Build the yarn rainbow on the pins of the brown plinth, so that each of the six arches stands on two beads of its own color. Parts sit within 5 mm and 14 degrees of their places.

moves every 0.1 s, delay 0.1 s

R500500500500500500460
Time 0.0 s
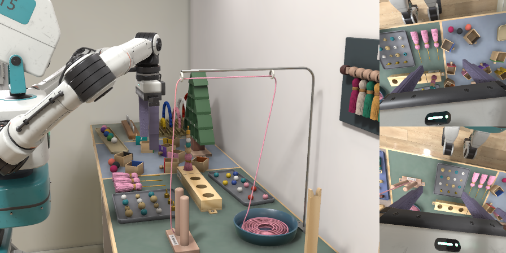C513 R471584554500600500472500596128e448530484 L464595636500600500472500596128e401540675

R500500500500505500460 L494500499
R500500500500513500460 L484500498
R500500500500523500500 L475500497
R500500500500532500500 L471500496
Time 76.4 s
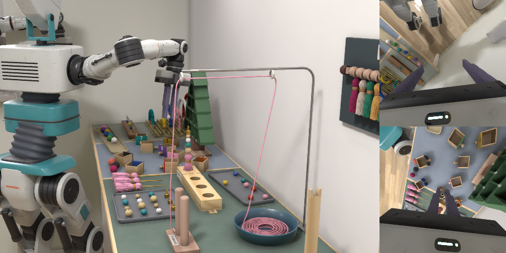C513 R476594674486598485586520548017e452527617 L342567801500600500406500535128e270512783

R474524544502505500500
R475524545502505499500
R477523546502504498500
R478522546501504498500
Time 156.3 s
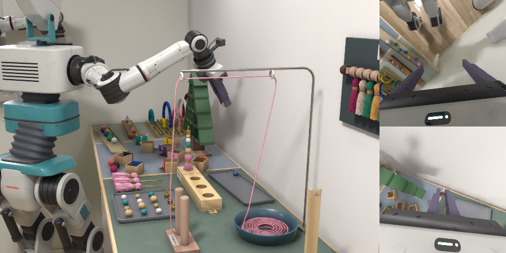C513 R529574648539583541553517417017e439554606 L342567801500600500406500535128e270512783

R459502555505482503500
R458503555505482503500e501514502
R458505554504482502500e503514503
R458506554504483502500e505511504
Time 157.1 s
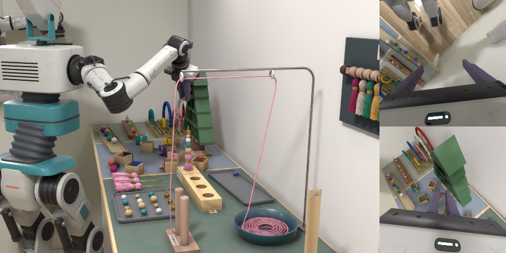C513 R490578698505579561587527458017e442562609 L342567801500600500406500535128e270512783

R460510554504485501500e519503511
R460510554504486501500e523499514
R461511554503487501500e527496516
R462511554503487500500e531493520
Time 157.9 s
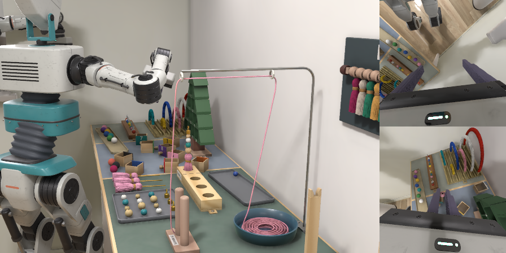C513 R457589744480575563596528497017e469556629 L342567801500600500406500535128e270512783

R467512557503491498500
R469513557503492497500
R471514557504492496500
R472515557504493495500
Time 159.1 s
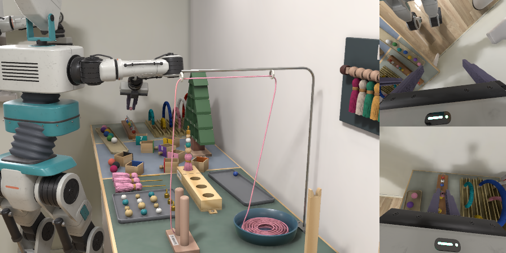C513 R423613810480573565597505524017e480548707 L342567801500600500406500535128e270512783

R491519528503499495500
R495512518
R498506509
hold
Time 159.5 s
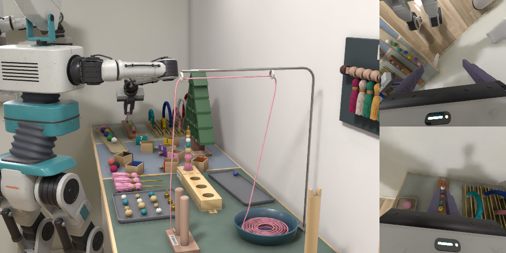C513 R420619818482573566597501525017e476551715 L342567801500600500406500535128e270512783

R501499501
R501499501500500499500
hold
hold
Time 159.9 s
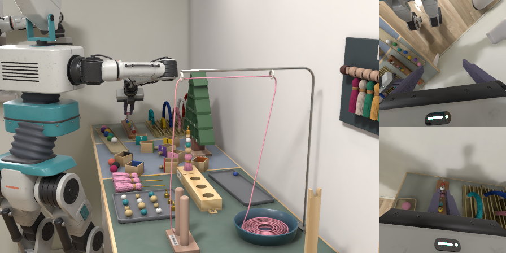C513 R420619819483573567597500525017e476552716 L342567801500600500406500535128e270512783

R500504500
R500508500
R500510500
R500511500e498502503
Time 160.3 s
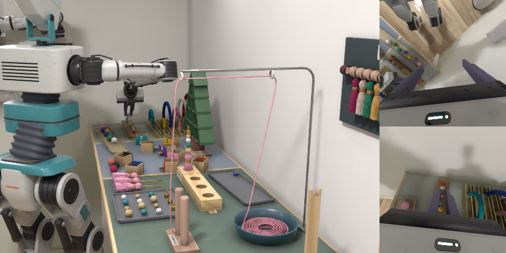C513 R420621819483573567597500525017e476553716 L342567801500600500406500535128e270512783

R500514500
R500516500
R500517500
R500512500500500500510
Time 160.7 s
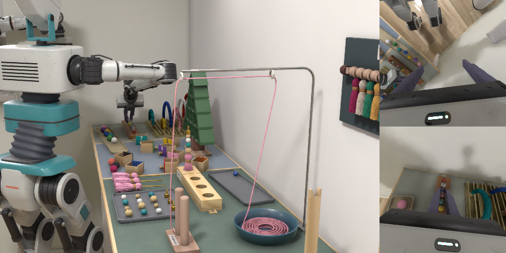C513 R420628819483573567597500525017e475556717 L342567801500600500406500535128e270512783

R500506500
hold
hold
hold
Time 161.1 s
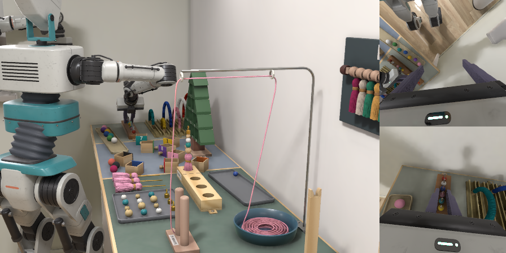C513 R420630819483573567597500525027e475557717 L342567801500600500406500535128e270512783

hold
hold
hold
R500486500
R500472500
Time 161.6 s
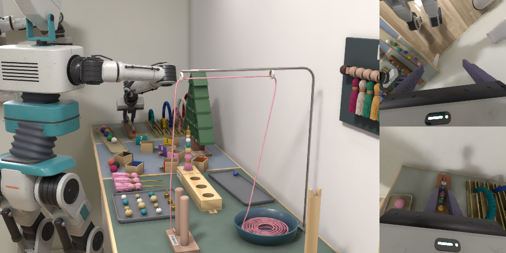C513 R420629819483573566597500525027e475557717 L342567801500600500406500535128e270512783

R501460499e504477496
R502454497500501501497e505473493 Le499500500
R506448492499502501500
R510446485498503501500
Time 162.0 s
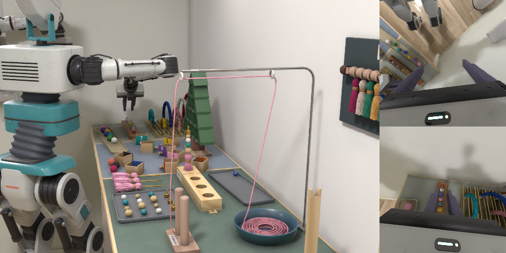C513 R422608817484573567597501523027e477545713 L342567801500600500406500535128e270512783

R514449476497504502500
R518455468497505503500
R523463460497506503500
R526471454496507503500e511491454
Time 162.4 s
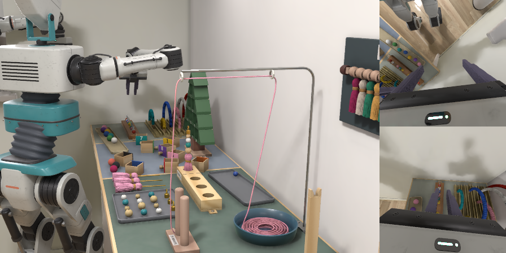C513 R428589806485574565598504517024e481539703 L342567801500600500406500535128e270512783

R527479450495508504500e509495450
R528486448495509504500
R529491447496509504500
R530494446496510504500
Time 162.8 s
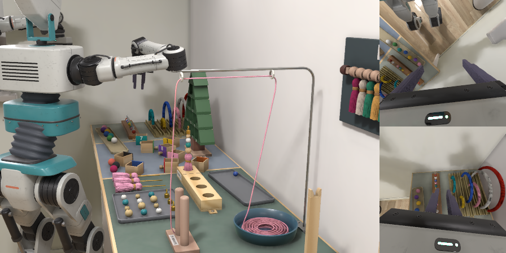C513 R441580781489577563599511503024e485539675 L342567801500600500406500535128e270512783

R530497445495510504500
R530499445495509503500
R530499445495509503500
R531500445495510503500
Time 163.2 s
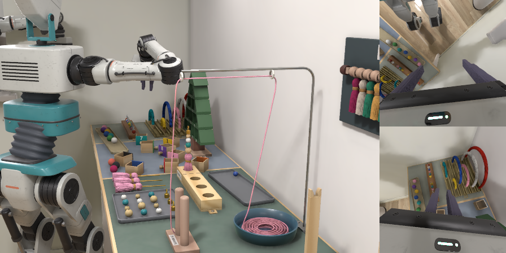C513 R454578757494580559598516488024e481549650 L342567801500600500406500535128e270512783

R532500446494510503500
R532500446494510504500e477524462
R533500446494510503500e477525468
R534500446494511503500e477522472
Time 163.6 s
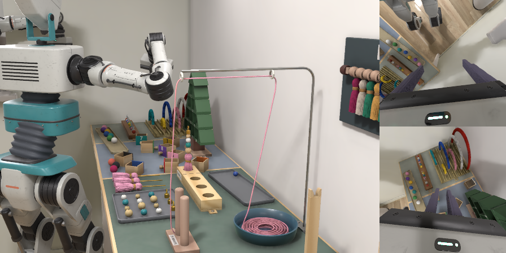C513 R466578736497584555595520474024e473556636 L342567801500600500406500535128e270512783

R535499446494511503500e479517478
R536498447494511503500e481512481
R537498447494512502500e481501481
R537498448494512502500e477486474
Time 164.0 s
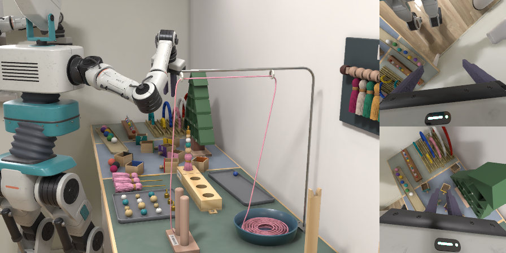C513 R482577710502588548587522456024e461565623 L342567801500600500406500535128e270512783

R538499448494512502500e476472474
R539499449494512501500e478470478
R540500450494513500500
R541503450495514499500e486482489
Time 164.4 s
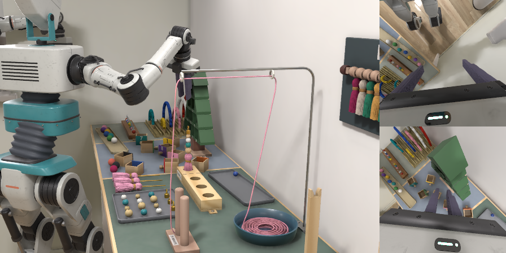C513 R499576688508591540577520440024e452555613 L342567801500600500406500535128e270512783

R541508451495514498500e486485490
R540512451496514497500
R539519453496514497500
R537526455497514496500
